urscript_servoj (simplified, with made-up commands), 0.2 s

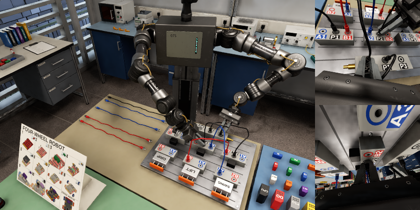R joints 83 -6 -121 57 -16 21 -98, 589 171 70, 2 71 -71, -100 2 -1, 12. L joints 75 64 -117 124 -3 -34 -97, 493 272 69, 63 -38 -68, -51 -86 0, 13. Torso joints 814. Base. Camera 1378 153 940, -75 -21 -62, -23 97 -4
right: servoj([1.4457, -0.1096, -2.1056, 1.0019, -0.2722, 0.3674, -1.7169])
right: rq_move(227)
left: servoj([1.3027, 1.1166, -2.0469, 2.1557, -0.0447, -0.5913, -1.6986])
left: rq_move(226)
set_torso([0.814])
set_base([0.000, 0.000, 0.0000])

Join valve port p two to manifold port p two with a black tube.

right: servoj([1.4570, -0.0997, -2.0974, 1.0292, -0.2795, 0.3585, -1.7093])
right: rq_move(255)
left: servoj([1.3162, 1.1258, -2.0418, 2.1710, -0.0719, -0.5878, -1.6863])
left: rq_move(255)
set_torso([0.813])
